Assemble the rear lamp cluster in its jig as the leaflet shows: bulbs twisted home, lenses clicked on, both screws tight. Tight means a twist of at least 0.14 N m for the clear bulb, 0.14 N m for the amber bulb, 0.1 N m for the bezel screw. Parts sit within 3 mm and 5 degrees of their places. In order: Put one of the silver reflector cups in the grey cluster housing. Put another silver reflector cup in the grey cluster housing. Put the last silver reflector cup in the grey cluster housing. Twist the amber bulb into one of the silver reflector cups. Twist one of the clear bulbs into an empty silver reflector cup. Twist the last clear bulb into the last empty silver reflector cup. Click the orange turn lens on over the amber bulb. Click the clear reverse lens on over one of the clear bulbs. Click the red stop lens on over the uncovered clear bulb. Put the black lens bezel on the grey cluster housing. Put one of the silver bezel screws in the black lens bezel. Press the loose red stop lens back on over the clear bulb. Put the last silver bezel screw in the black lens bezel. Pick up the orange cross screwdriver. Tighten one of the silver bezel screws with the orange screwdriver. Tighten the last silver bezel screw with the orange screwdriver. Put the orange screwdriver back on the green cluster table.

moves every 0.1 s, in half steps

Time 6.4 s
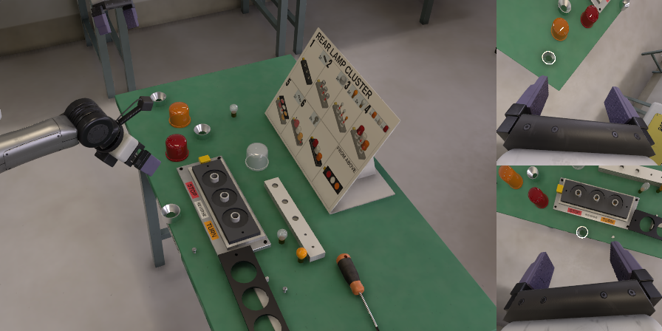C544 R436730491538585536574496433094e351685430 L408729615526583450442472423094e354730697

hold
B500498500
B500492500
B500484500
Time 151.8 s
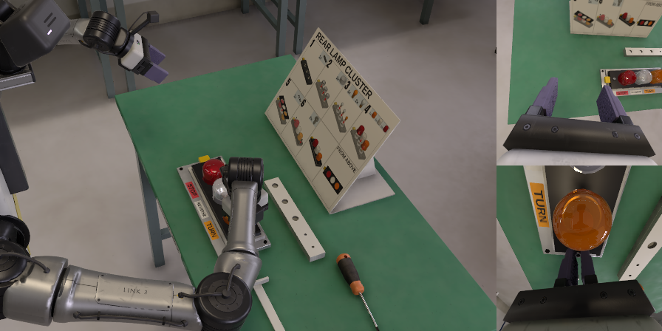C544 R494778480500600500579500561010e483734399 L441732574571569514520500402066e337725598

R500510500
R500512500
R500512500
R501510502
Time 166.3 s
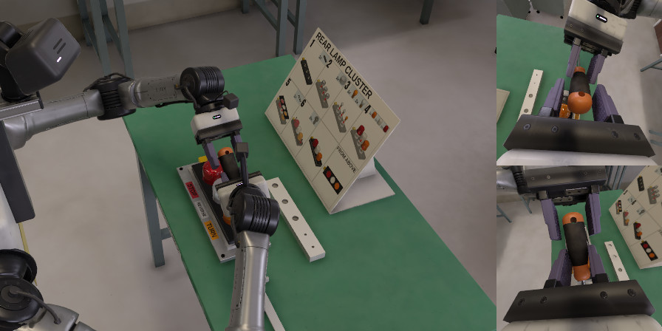C544 R488729476478538590594485530029e485745361 L486725481532557425408500461047e411740554

L503508492
L502504495
L501502497
hold
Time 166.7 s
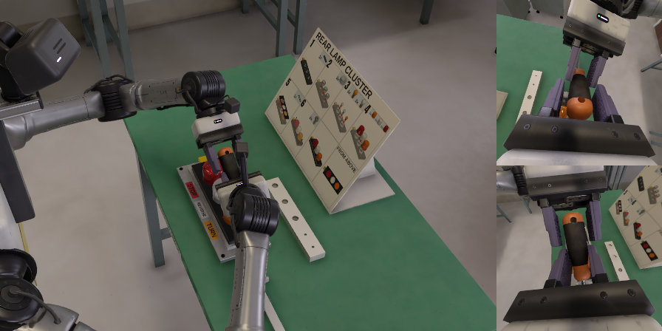C544 R488729476478538590594485530029e485745361 L486727479532557425408500461047e412740553

L500500500500500500460
L500500500500500500460
L500500500500500500460
L500500500500500500460
L500500500500500500463
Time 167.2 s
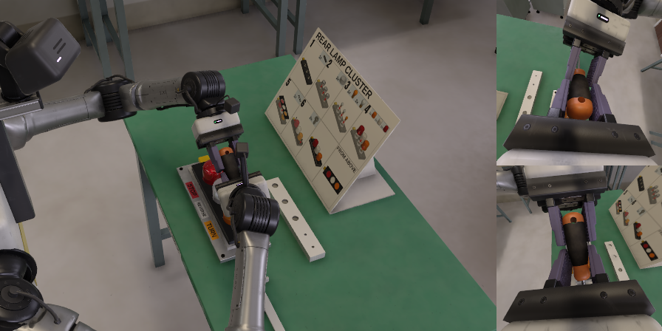C544 R488729476478538590594485530029e485745361 L486727479532557425408500461032e412740553

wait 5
R500500500500500500519
hold
hold
hold
hold
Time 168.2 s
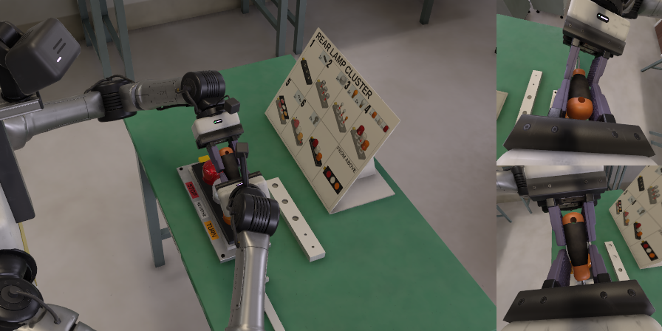C544 R488730476478538590594485530037e485745361 L486727479532557425408500461031e412740553

hold
hold
hold
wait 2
R502484489
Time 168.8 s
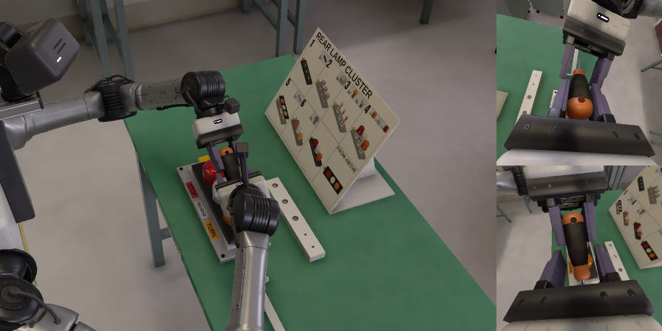C544 R488730476478538590594485530048e485745361 L486727479532557425408500461031e412740553

R504466473
R510450449498508501500
R517450432497516503500 L502500499500498500500
R528472416492532507500 L502500499501488513500
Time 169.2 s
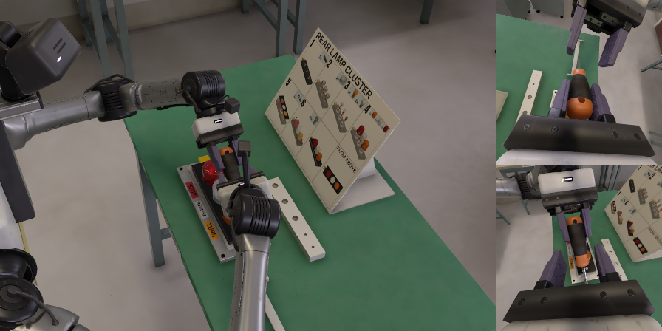C544 R490721466482539590596487524048e485740353 L487727480533557425408500460031e412740553

R536498411489544511500 L504498500500474528500
R540516410485552512500 L507496502498458546500
R541522411485554512500 L507498502500448560500
R542522413485556512500 L507496502500442566500
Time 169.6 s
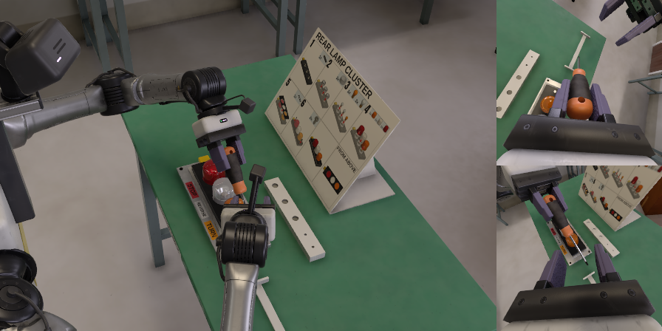C544 R498722447511547587599495490048e478733334 L488726480533567434427474437031e415734553

R541522411485556512500 L507496502502440566500
R541522411485556512500 L510496503502438561500
R540524410485556512500 L510496503503434557500
R539524408485556512500 L508494503503428552500
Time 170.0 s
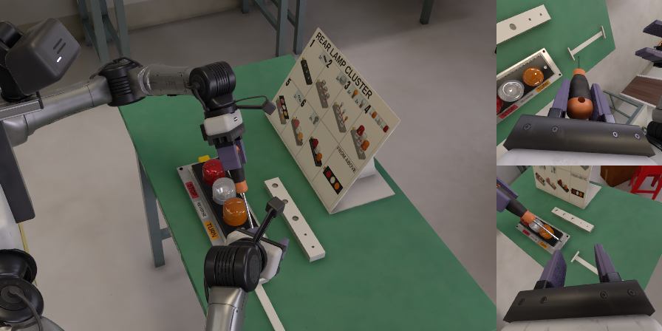C544 R507727428540558571587501451048e470728321 L489726480526582448479452415031e420723550

R538522408485554512500 L508494503506426549500
R533518419487546511500e476476471 L507496502510424548500
R527516436488536509500e483480479 L507496502509424546500
R520510456491524505500 L507494502509422541500
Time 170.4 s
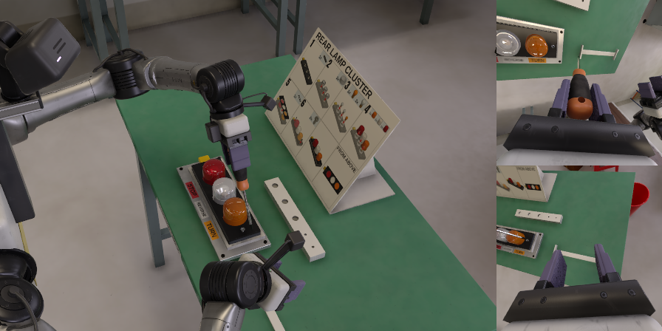C544 R514731411555567549566501425048e465723314 L491725481519592466543461418031e425714545

R511506474495516504500 L508494503512420536500
R504502488 L508492503516418530500
L508494503516416526500
L508498503518416523500e515450471
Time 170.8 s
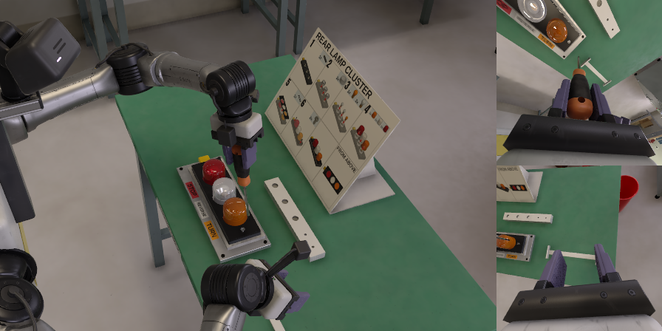C544 R515732408557569544560500420048e464723313 L493724481511598485588483457031e429706539

L505506502519420521500e511450472
L505528502515434518500
L504550500511452513500
L502554499505474507500
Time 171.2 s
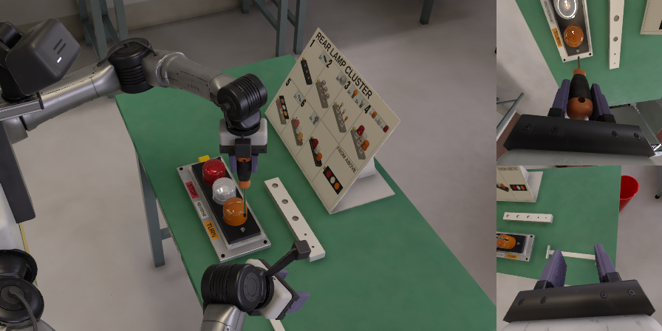C544 R515732408557569544561500420048e464723313 L494729482502600499600498502031e432701534

L500544500
L499530503500498500500
L501518502
L502512499
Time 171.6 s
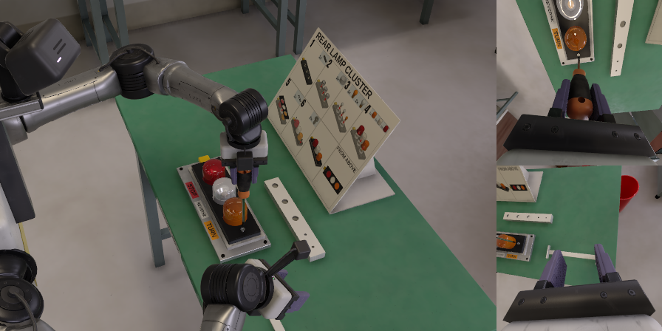C544 R515732408557569544561500420048e464723313 L494736482501600500600499507031e432705534

L502508499
L500504500
L500502500
L500502500
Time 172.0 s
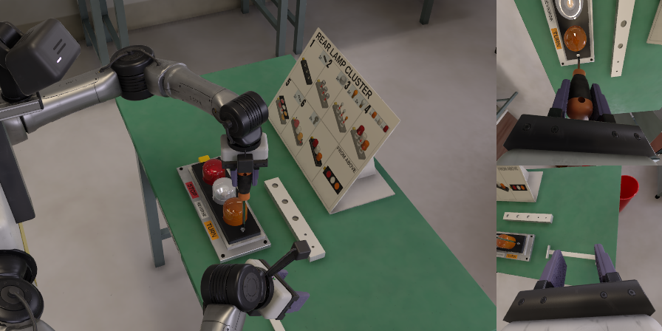C544 R515732408557569544561500420048e464723313 L494738482501600500600499507031e432705534

hold
hold
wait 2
L497500503
L497502503
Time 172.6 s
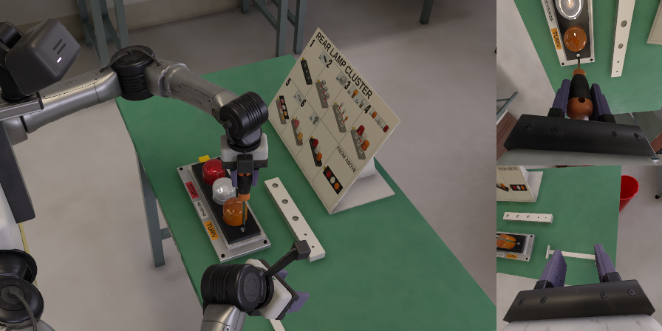C544 R515732408557569544561500420048e464723313 L494738482501600500600499507031e432706535

L497508503
L498512501
L500512500
L500508500
